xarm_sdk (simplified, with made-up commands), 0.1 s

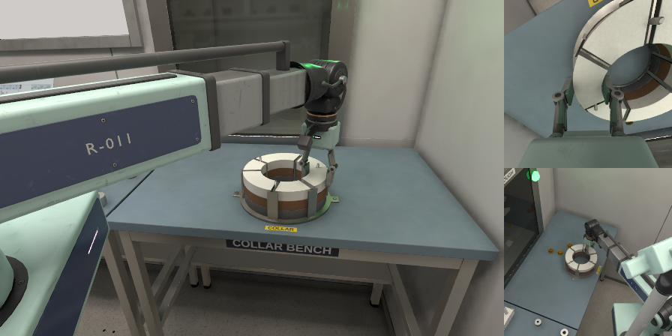R 587 324 839, 0 0 -100, -74 67 0, 45. Base. Camera 311 -239 1174, 18 88 -45, 97 -22 -4
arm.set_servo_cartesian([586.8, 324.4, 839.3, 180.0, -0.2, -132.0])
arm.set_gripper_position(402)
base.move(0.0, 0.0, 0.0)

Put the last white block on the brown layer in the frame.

arm.set_servo_cartesian([586.6, 324.3, 834.7, 180.0, -0.1, -132.0])
arm.set_gripper_position(581)
base.move(-0.1, 0.1, 0.0)
